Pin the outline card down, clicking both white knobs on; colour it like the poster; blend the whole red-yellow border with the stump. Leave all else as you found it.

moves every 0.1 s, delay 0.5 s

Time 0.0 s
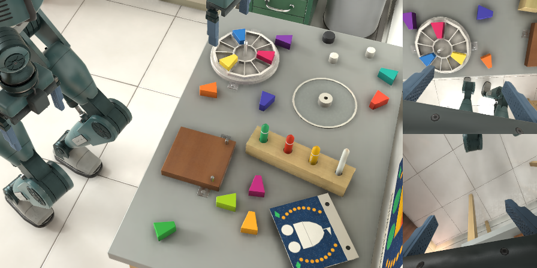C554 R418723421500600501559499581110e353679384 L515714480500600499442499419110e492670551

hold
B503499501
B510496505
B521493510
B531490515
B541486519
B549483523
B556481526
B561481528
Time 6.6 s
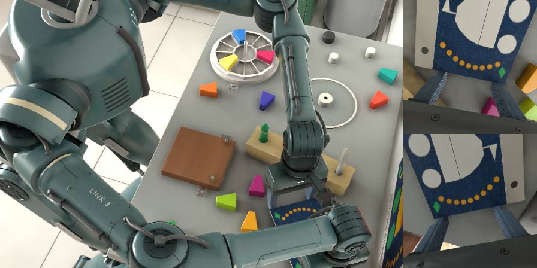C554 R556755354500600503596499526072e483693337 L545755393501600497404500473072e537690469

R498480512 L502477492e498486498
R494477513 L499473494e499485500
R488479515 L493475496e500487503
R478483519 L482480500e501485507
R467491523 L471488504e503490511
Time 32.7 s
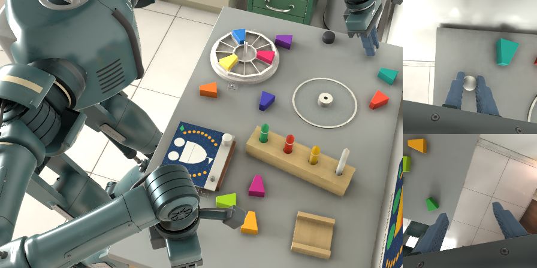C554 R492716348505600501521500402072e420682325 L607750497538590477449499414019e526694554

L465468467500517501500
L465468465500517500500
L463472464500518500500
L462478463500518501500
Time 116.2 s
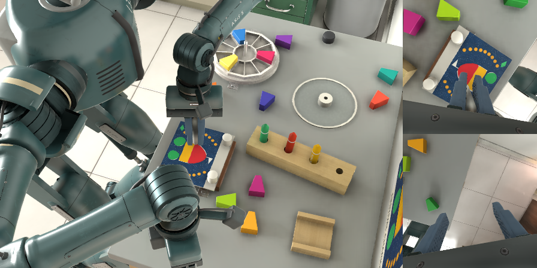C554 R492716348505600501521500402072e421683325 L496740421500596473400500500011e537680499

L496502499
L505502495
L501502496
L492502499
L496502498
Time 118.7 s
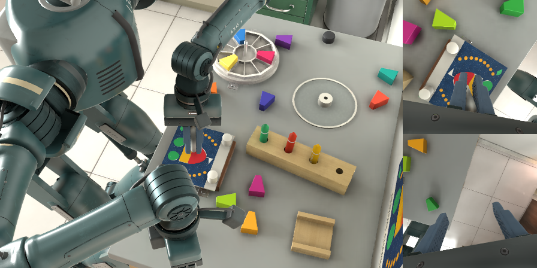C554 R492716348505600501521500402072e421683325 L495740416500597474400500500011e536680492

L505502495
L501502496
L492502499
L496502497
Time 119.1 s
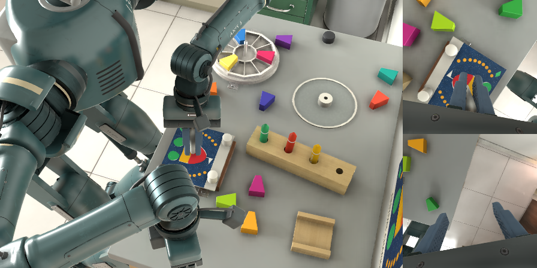C554 R492716348505600501521500402072e421683325 L494740415500597474400500500011e536680491

L506502495e500501500
L502502496e500499500
L493502500
L496502498
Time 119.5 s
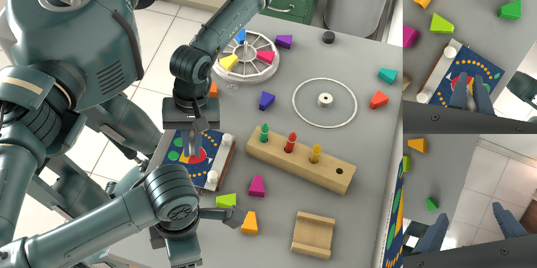C554 R492716348505600501521500402072e421683325 L494740414500597474400500500011e536680491

L505502494
L501502496
L492502499
L496502498
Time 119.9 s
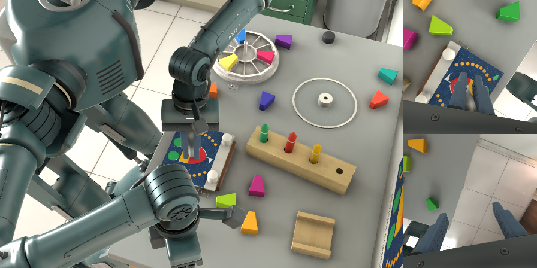C554 R492716348505600501522500402072e421683325 L494740413500596474400500500011e535679489

L505502495
L502502496
L493502499
L496502497
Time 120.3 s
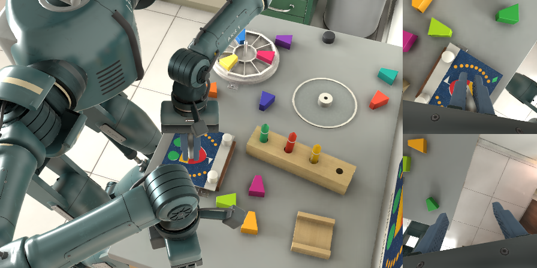C554 R492716348505600501521500402072e421683325 L493740412500596474400500500011e535679488

L505502495
L501502496
L493502499
L496502497
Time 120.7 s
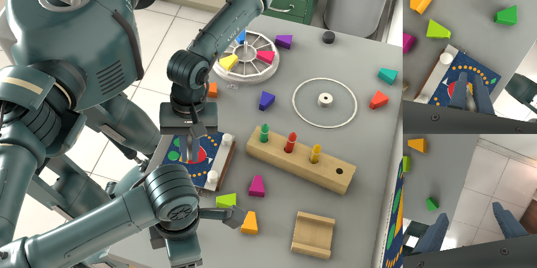C554 R492716348505600501521500402072e421683325 L493740411500597474400500500011e535680487

L506502494
L506502495
L499501500
L496497501
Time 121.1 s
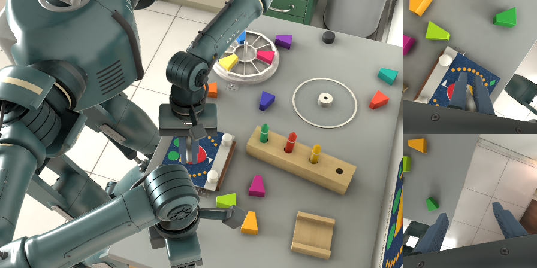C554 R492716348505600501521500402072e421683325 L493740410500597474400500500011e534680486

L497492501e499493501
L499488500e499491502
L500488500
L500493500
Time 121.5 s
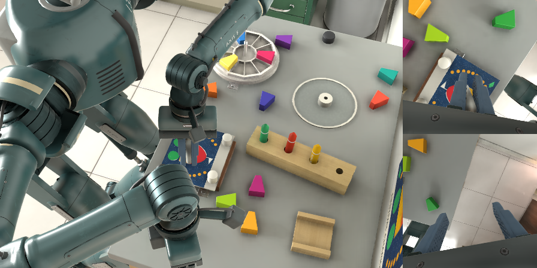C554 R492716348505600501521500402072e421683325 L493740409500597474400500500011e534680486

hold
hold
L505496500500499500500
L511490499500497500500
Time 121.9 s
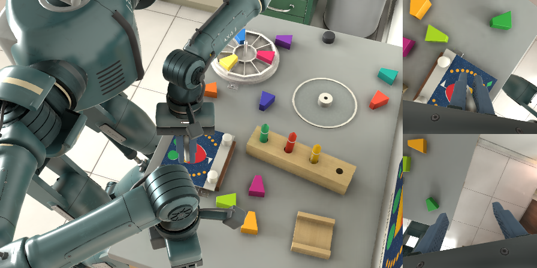C554 R492716348505600501521500402072e421683325 L492737409500596473400500500011e534678486

L521482498499494500500
L529475497499492500500
L537469497498490500500
L541465497498489500500
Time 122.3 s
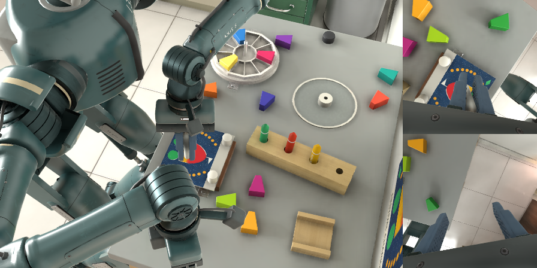C554 R492716348505600501521500402072e421683325 L492735409500596473400500500011e534677486

L545467497498489499500e499486513
L547470497499489499500
L551477496499489499500
L553484496498488499500
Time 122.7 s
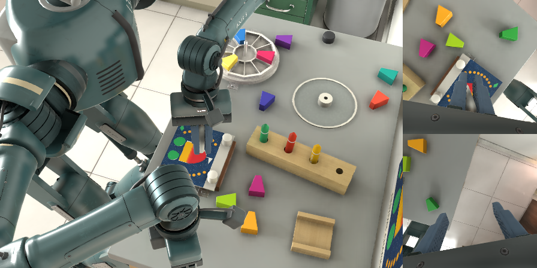C554 R492716348505600501521500402072e421683325 L504725408503596472401500489011e535674491

L555491496498488499500
L556496497498488499500e500501500
L556499496498489499500
L556500496498489498500
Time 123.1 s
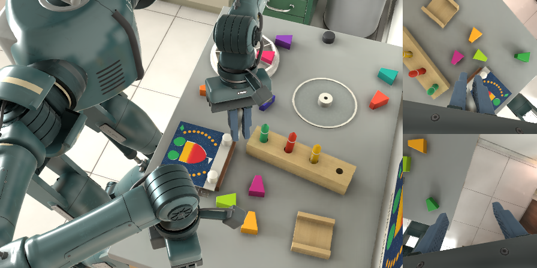C554 R492716348505600501521500402072e421683325 L523713407508595471404500473011e534670496

L556502496498488498500
L554506497498487498500
L548518497498486498500
L539530497499486498500e500513487
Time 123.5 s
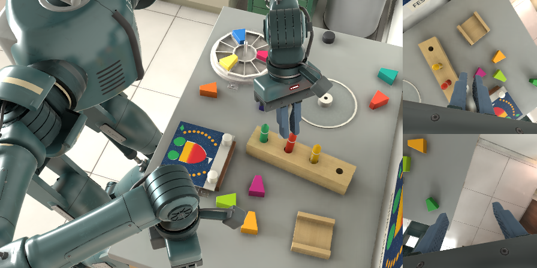C554 R492716348505600501521500402072e421683325 L547710405513594470410499457011e535671496

L524540498499488498500e502515494
L511541499499491498500
L503533500499494499500
L501521500499496500500
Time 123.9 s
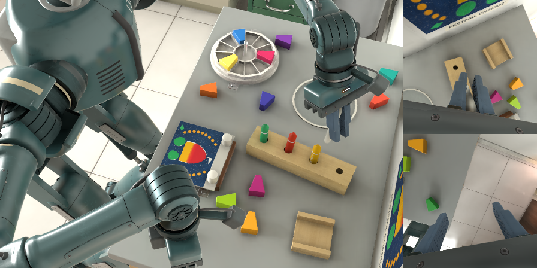C554 R492716348505600501521500402072e421683325 L569713404520593471419499442011e535675490

L499509500
L499503500500499500500
hold
L500500499
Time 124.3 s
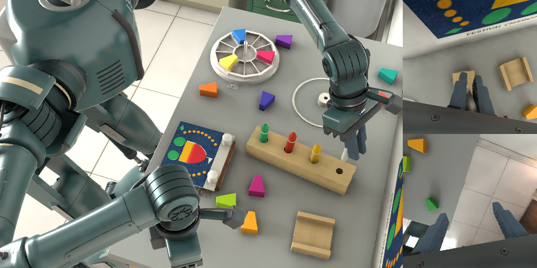C554 R492716348505600501522500402072e421683325 L576729403526593473428500431011e536681489

hold
L500499500
L499494500
L497487501
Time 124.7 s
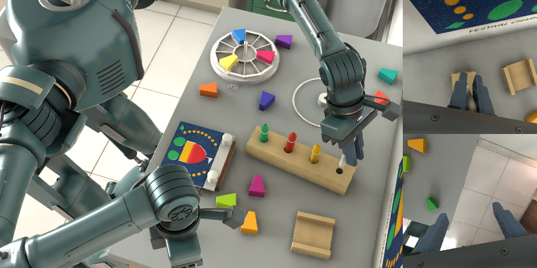C554 R492716348505600501521500402072e421683325 L576731403527593473429500429011e536683489

L488479503
L477473505
L468467507e498477515
L462465509e497475514
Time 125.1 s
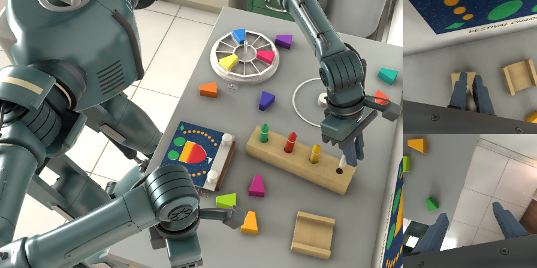C554 R492716348505600501521500402072e421683325 L576730403527593473429500429011e536682489

L458467510e496476515
L455472510500501501500e496480514
L452480511501507501500e497485514
L449486511502514502500e498490513
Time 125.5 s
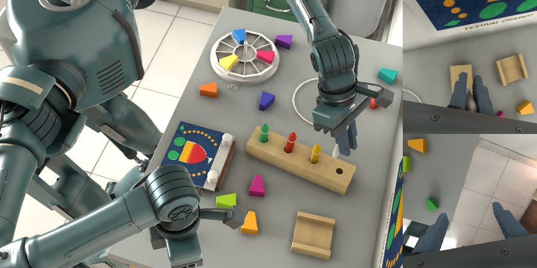C554 R492716348505600501521500402072e421683325 L567720405527592473429500429011e535676493

L447494511503517502500e499494512
L446500511503518502500e500498509
L447509511503518502500e502502507
L449517511503519503500e503506504
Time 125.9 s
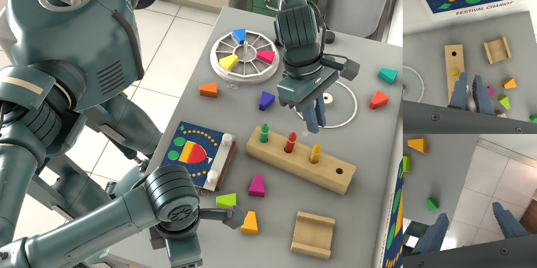C554 R492716348505600501521500402072e421683325 L549708409526592472427500432011e534667499

L455525510503519503500e504510502
L459532509503518502500
L462538508502518501500
L465540507502518501500
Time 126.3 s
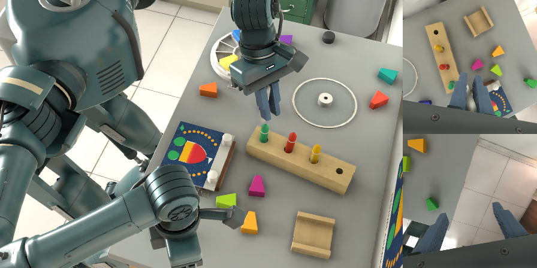C554 R492716348505600501521500402072e421683325 L527707414517594470412501452011e534666503

L468538508503516501500
L472534507502514501500
L480524505501510500500
L487515503501507500500
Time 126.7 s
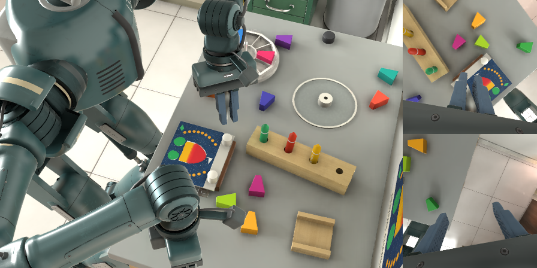C554 R492716348505600501521500402072e421683325 L509720418507595471403500477011e536671503

L494507501
hold
hold
hold
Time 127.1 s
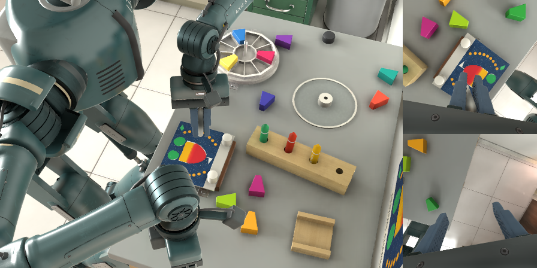C554 R492716348505600501521500402072e421683325 L497734421501596472400500497011e537678500

L500505500e500499500
L500510500
L500512500
L501511500
L505507498
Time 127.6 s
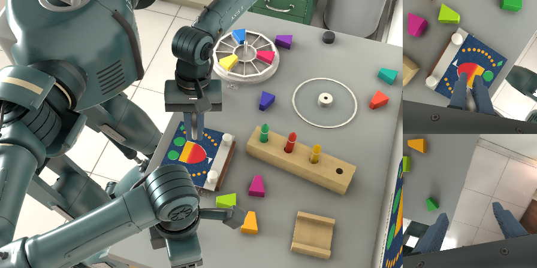C554 R492716348505600501521500402072e421683325 L496736421500596473400500500011e537679499

L507502497
L498502500
L489502502
L495502499
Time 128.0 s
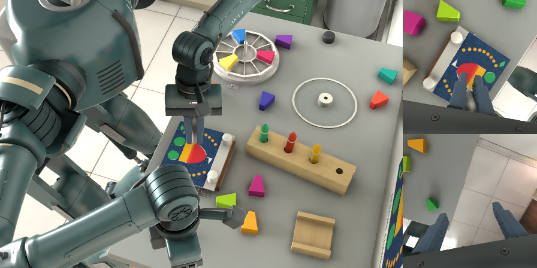C554 R492716348505600501522500402072e421683325 L496740421500596473400500500011e538680498

L507502494
L503502496
L491502500
L496502498
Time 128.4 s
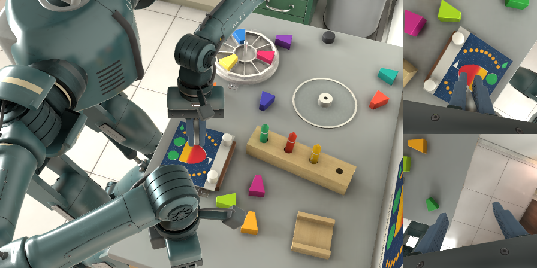C554 R492716348505600501521500402072e421683325 L496740421501596473400501500011e537680498

L508502494
L503502496
L490502501e498496495
L495502499
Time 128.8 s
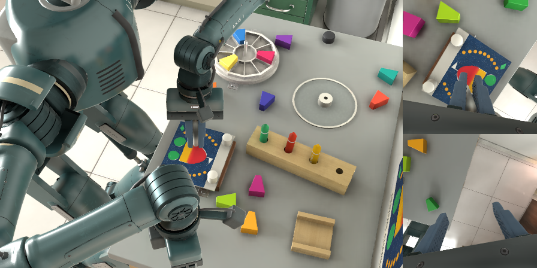C554 R492716348505600501521500402072e421683325 L495740420501596473400501500011e537681496

L507502494
L503502496
L491502500
L496502498
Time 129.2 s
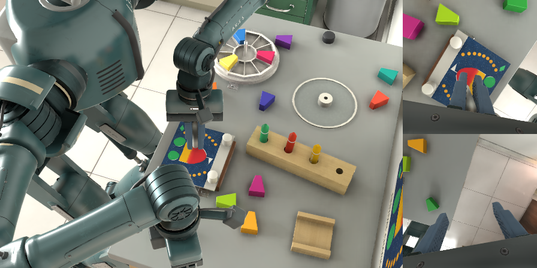C554 R492716348505600501521500402072e421683325 L495740419501596473400501500011e537680495

L507502494
L503502496
L491502500
L496502498
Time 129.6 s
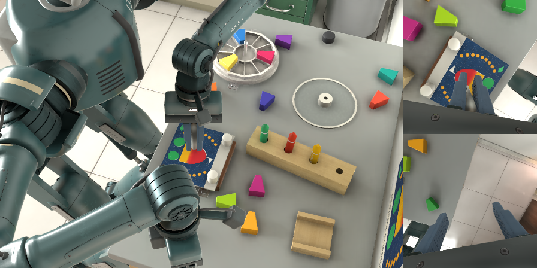C554 R492716348505600501521500402072e421683325 L494740418501596473400501500011e537680494

L507502494
L503502496
L491502500
L495502498
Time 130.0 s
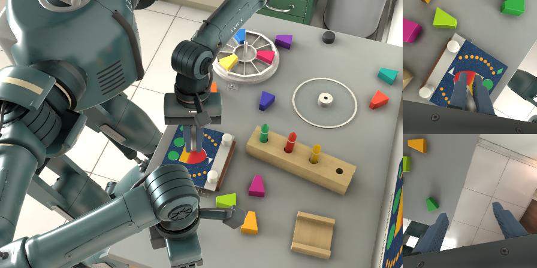C554 R492716348505600501522500402072e421683325 L494740417501596473400501500011e536680493

L507502494
L503502496e500499500
L491502501
L496502498
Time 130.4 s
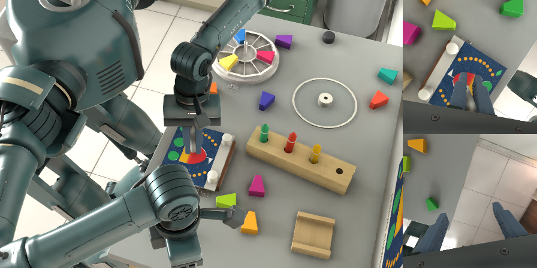C554 R492716348505600501522500402072e421683325 L494740416501596473400501500011e536681492

L508502494
L503502496
L491502500
L495502498
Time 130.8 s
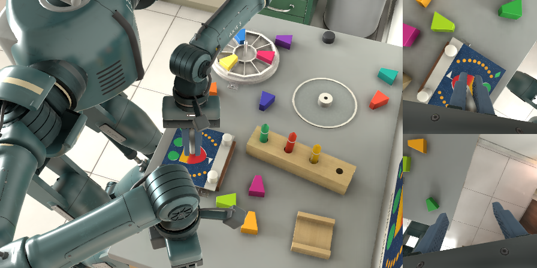C554 R492716348505600501522500402072e421683325 L493740415501596473400501500011e536680491

L507502494
L503502496
L491502500
L496502498
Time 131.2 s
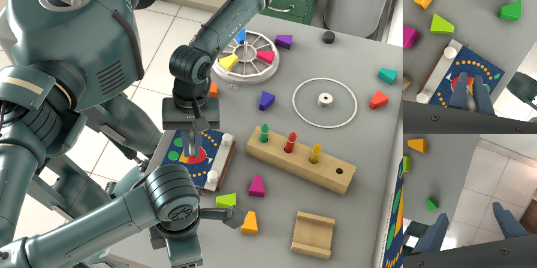C554 R492716348505600501521500402072e421683325 L493740414501596473400501500011e536680490

L507502494
L503502496
L491502500
L495502498
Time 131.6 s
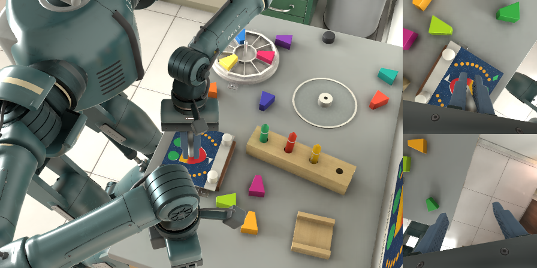C554 R492716348505600501521500402072e421683325 L493740413501596473400501500011e535680489

L507502494e500500500
L503502496
L491502500
L496502498
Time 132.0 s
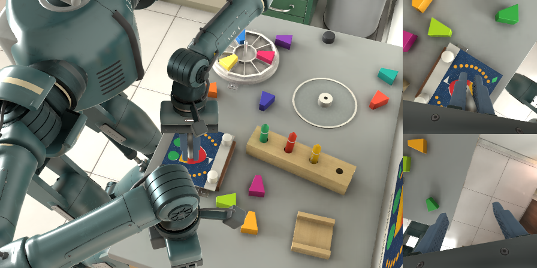C554 R492716348505600501521500402072e421683325 L493740412500596473400500500011e535681489

L508502494
L503502496
L490502500
L495502498
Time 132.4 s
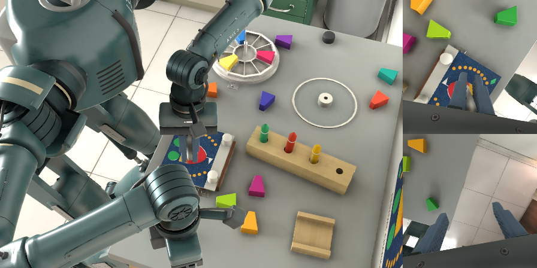C554 R492716348505600501522500402072e421683325 L492740411501596473400501500011e535680487

L509502494
L509502495
L499501500
L494497501
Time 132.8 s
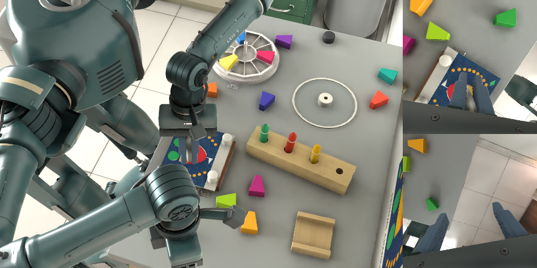C554 R492716348505600501522500402072e421683325 L491740410501596473400501500011e534680486

L496492501
L500488500
L501488500
L500493500
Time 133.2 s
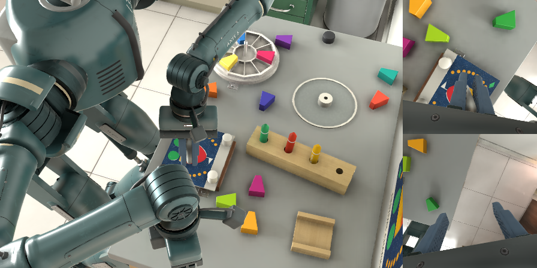C554 R492716348505600501521500402072e421683325 L493740409500596474400500500011e534681486

hold
L500500500
hold
L501499500
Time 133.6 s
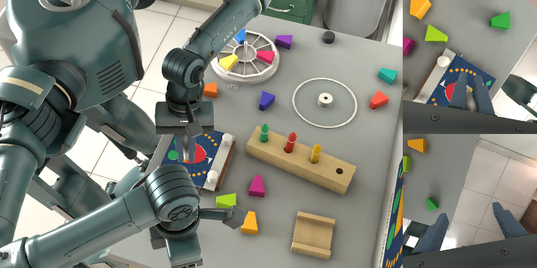C554 R492716348505600501521500402072e421683325 L492736409500596473400500500011e534679486

L505496500500499500500
L511491499500497500500e500493505
L521483498499494500500e501490511
L530474497499492500500
L538468497498491500500
L541465497498490500500
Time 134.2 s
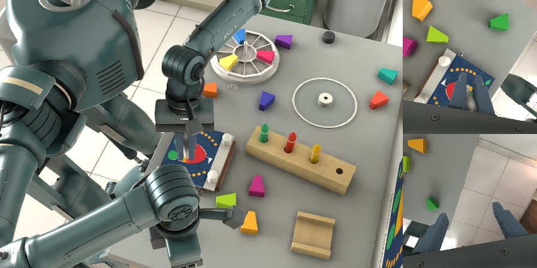C554 R492716348505600501521500402072e421683325 L492735409500596473400500500011e534678486

L545467497499489499500
L548471496499489499500
L551477496498488499500e499492508
L554484496498487499500e500496507
